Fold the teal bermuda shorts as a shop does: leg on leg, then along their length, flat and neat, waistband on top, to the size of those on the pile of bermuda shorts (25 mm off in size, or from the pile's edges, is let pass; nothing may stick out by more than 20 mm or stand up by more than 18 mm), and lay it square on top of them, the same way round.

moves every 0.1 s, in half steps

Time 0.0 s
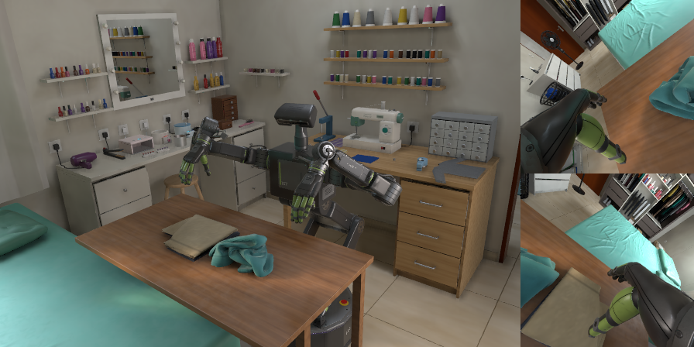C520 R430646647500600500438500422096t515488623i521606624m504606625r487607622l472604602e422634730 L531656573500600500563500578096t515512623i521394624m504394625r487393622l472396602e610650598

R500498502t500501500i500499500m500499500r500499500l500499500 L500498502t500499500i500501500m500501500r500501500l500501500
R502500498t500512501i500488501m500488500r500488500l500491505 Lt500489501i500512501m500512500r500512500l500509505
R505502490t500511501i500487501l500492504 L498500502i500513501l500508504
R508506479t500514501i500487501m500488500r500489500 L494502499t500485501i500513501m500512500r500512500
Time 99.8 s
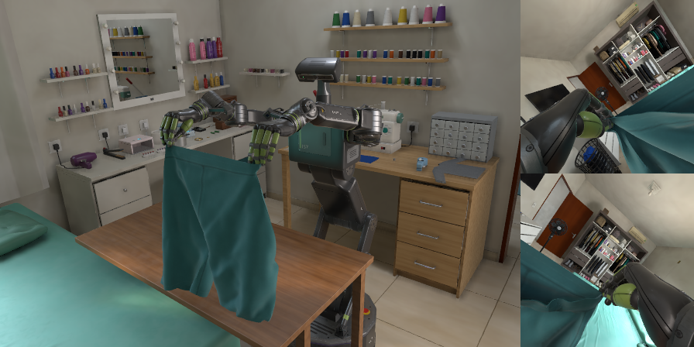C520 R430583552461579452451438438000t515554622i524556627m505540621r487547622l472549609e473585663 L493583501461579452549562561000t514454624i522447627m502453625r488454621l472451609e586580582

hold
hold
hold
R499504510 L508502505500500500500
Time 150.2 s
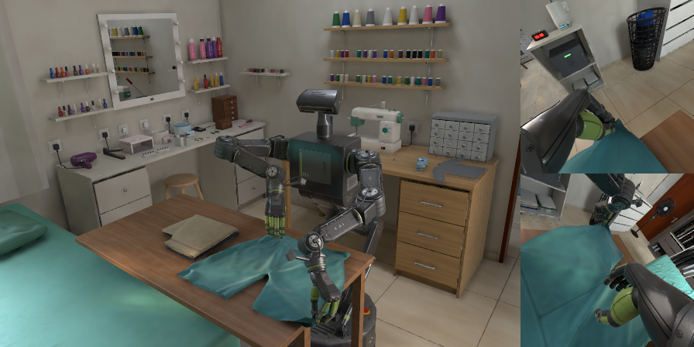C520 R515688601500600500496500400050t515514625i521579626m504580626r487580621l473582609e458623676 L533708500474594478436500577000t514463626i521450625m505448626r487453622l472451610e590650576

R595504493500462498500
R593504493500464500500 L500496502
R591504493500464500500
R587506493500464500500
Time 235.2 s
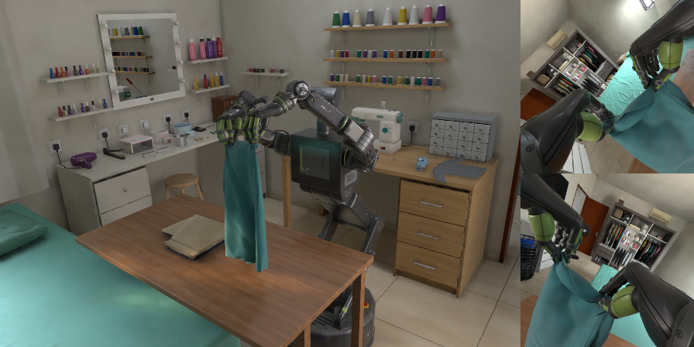C520 R472596597495585448445454430002t517535624i522551626m504554624r488544621l473549610e465601705 L491590574472593476590534527000t514458623i523448626m504441624r487451622l473449609e584600602

hold
hold
hold
hold
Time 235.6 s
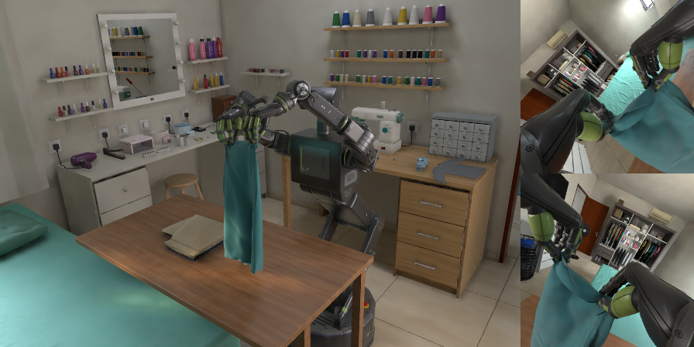C520 R472596597495585448445454430002t517535624i522551626m504554624r488544621l473549610e465601705 L491590574472593476590534527000t514458623i523448626m504441624r487451622l473449609e584600602

hold
hold
hold
hold
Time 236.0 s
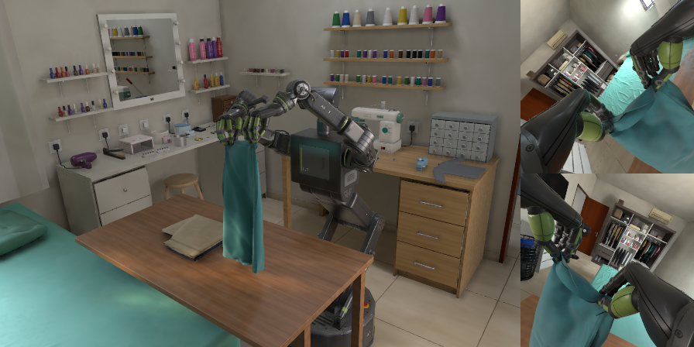C520 R472596597495585448445454430002t517535624i522551626m504554624r488544621l473549610e465601705 L491590574472593476590534527000t514458623i523448626m504441624r487451622l473449609e584600602

hold
hold
hold
hold
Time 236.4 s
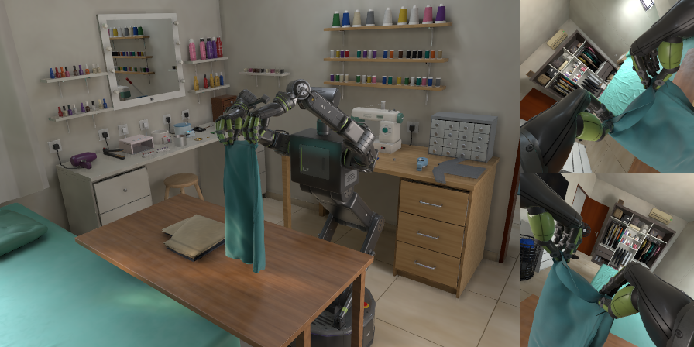C520 R472596597495585448445454430002t517535624i522551626m504554624r488544621l473549610e465601705 L491590574472593476590534527000t514458623i523448626m504441624r487451622l473449609e584600602

hold
hold
hold
hold
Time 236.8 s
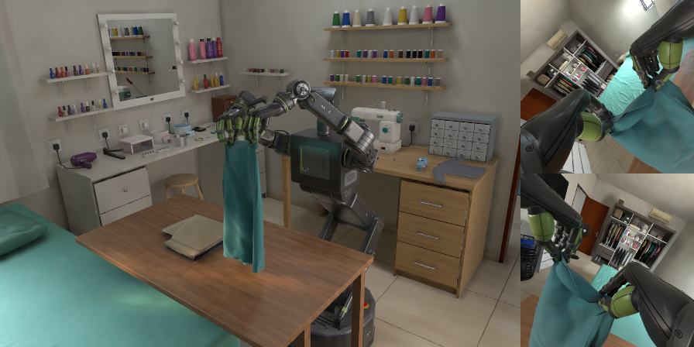C520 R472596597495585448445454430002t517535624i522551626m504554624r488544621l473549610e465601705 L491590574472593476590534527000t514458623i523448626m504441624r487451622l473449609e584600602

hold
hold
hold
hold
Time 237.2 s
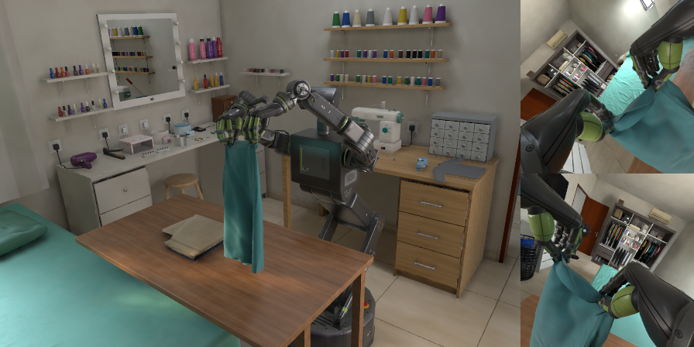C520 R472596597495585448445454430002t517535624i522551626m504554624r488544621l473549610e465601705 L491590574472593476590534527000t514458623i523448626m504441624r487451622l473449609e584600602

hold
hold
hold
hold
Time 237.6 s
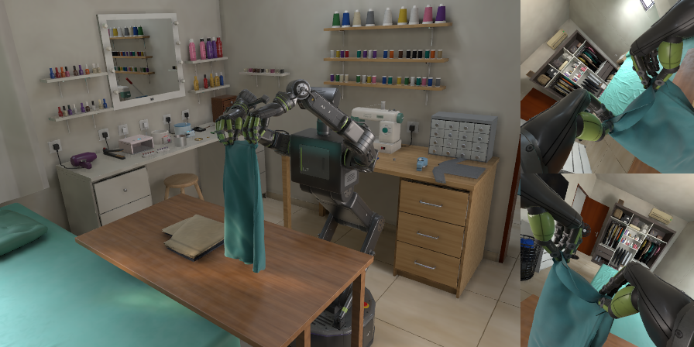C520 R472596597495585448445454430002t517535624i522551626m504554624r488544621l473549610e465601705 L491590574472593476590534527000t514458623i523448626m504441624r487451622l473449609e584600602

hold
hold
hold
hold
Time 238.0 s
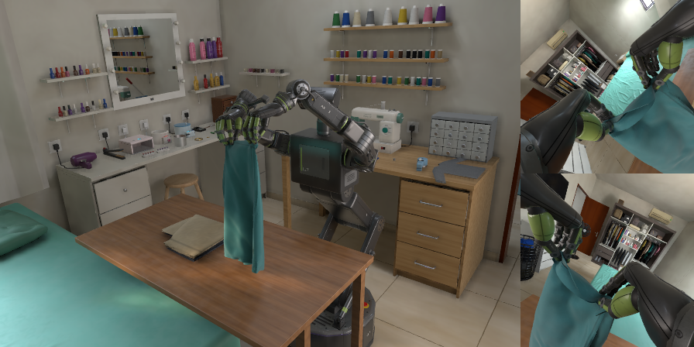C520 R472596597495585448445454430002t517535624i522551626m504554624r488544621l473549610e465601705 L491590574472593476590534527000t514458623i523448626m504441624r487451622l473449609e584600602

hold
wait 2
B505502500
B515506500
B528512500
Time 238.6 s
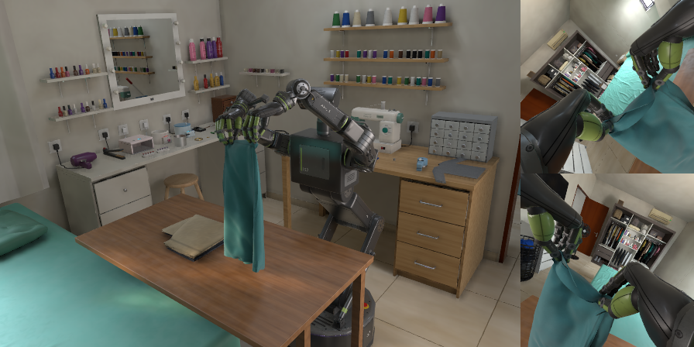C520 R471595596495585448445454430002t517535624i522551626m504554624r488544620l473549610e464601702 L490589573472593475590534527000t514458623i523448626m504441624r487451622l473449609e583600599

B537515500
B538516500
B530512501
B516507500
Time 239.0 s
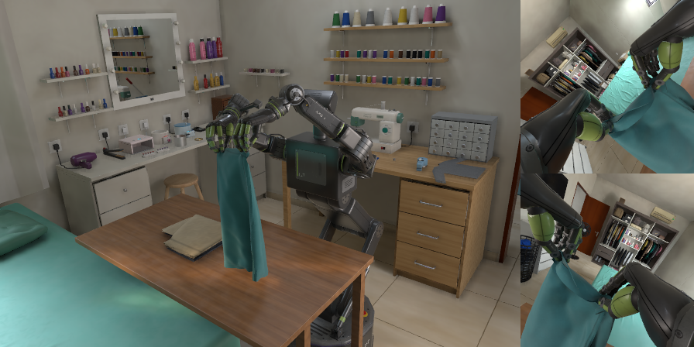C520 R464598577495586449445455430002t517535624i522551626m504554624r488544620l473549610e459601687 L483591553473593477590533528000t514458623i523448626m504441624r487451622l473449609e578600584

hold
hold
hold
hold
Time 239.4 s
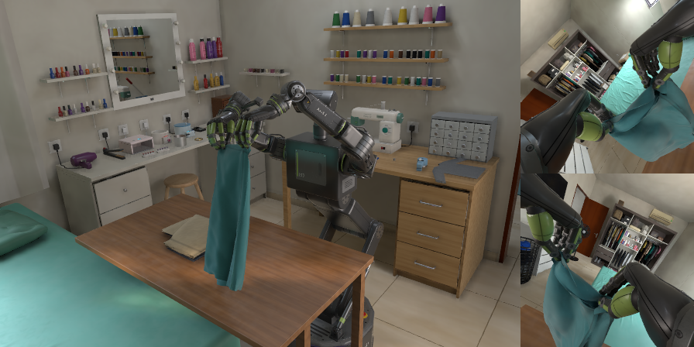C520 R466595581494585447445453431002t517536624i522551626m504554624r488544620l473549610e458601687 L485588557472593475590535527000t513458623i523448626m504441624r487451622l473449609e579600583

hold
hold
hold
hold
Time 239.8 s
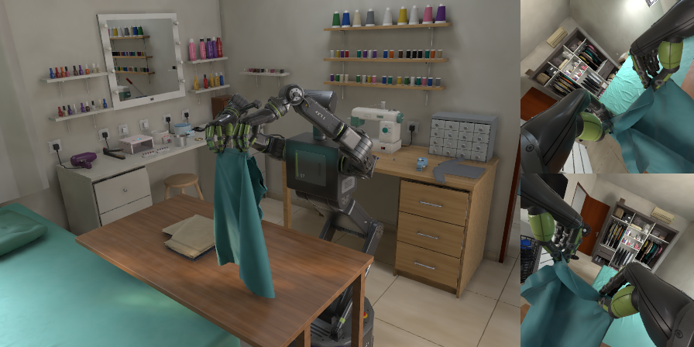C520 R465597577495586448445454430002t517536624i522551626m504554624r488544620l473549610e458601686 L484590554472593476590534528000t513457623i523448626m504441624r487451622l473449609e578600583

hold
L502498504
R498500500
L498500500
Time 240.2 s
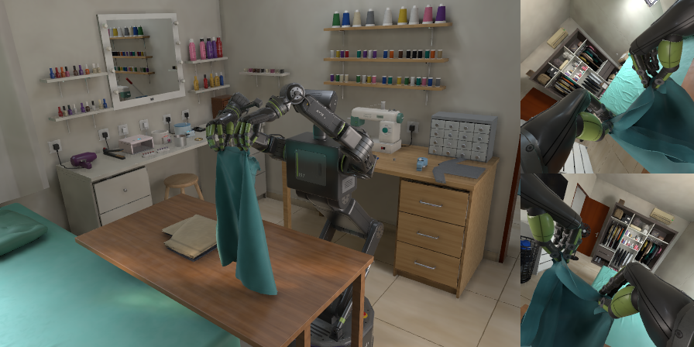C520 R465596578495585448445454430002t517536624i522551626m504554624r488544620l473549610e458601686 L484590555472593476590534527000t513457623i523448626m504441624r487451622l473449609e578600583

R498500498 L498496500
R494496495498500502500 L496496498498500502500
R487496491498498504500 L491496493496498504500
R481498484498498504500 L483498486496498504500
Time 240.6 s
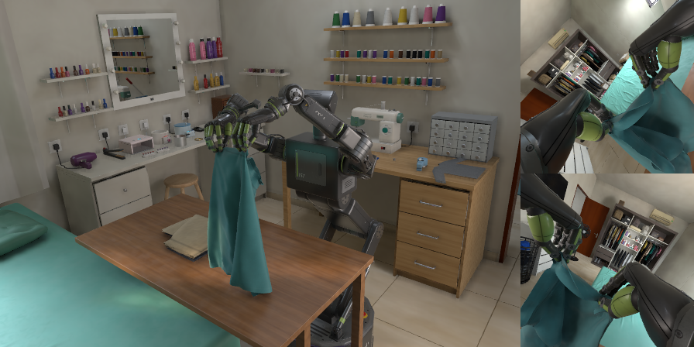C520 R463596577494585447446453430002t517536624i522551626m504554624r488544620l473549610e459602685 L483590554471592474589535527000t513457623i523448626m504441624r487451622l473449609e577600583

R474500477495498506500 L478498482495498506500
R471500473493496507500 L474498477495496508500
R469500473493496507500 L472498475493496507500
R467498473493496507500 L472498477491496507500
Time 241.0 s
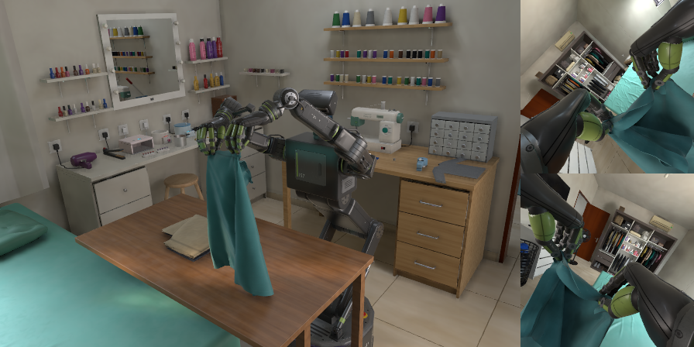C520 R458597571492583445450449430002t517536624i522551626m504554624r488544620l473549610e459604682 L478590549468590471588539528000t513457623i523448626m504441624r487451622l473449609e573601584

R469498473493496507500 L474498479493496507500
R470500475491496507500 L476498480493496507500
R470500477491498507500 L476500480493496507500
R470500479493498507500 L476500480491496507500
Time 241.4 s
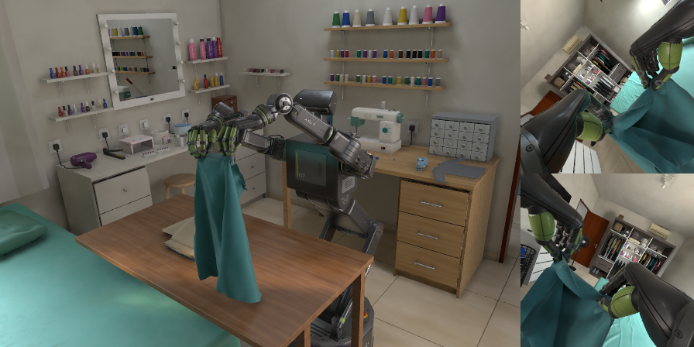C520 R450597564489579440455442432001t517536624i522551626m504554624r488544620l473549610e460607679 L471590543465587465584546528000t513457623i523448626m504441624r487451622l473449609e568602586

R472504477493498507500 L476502481491496509500
R472508477491498507500 L476506481491498509500
R472512479491500509500 L476512481491498509500
R474516481491500509500 L476516483491500507500
